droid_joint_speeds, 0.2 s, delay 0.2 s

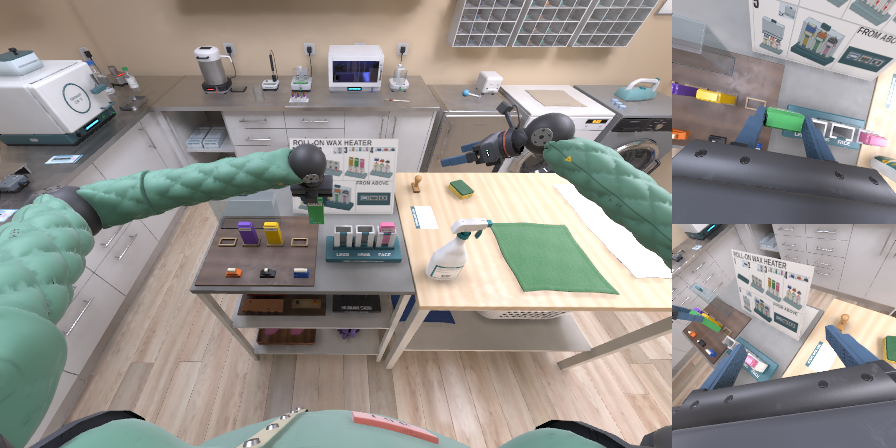R joints 36 63 -30 114 -97 54 -9, 783 -335 1262, 54 59 -60, 71 -71 -6, 110. L joints 68 39 -80 119 -130 90 77, 719 74 1140, 40 0 -92, 1 -100 0, 49. Torso joints 914. Base. Camera 143 -1 1671, 67 1 -74, 2 -100 0

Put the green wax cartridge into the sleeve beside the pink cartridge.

[0.01, 0.00, 0.00, 0.01, 0.00, 0.01, 0.01, 0.00, 0.04, -0.43, -0.06, -0.17, -0.04, 0.15, 0.21, 0.66, -0.007, 0.000, 0.000, 0.00]
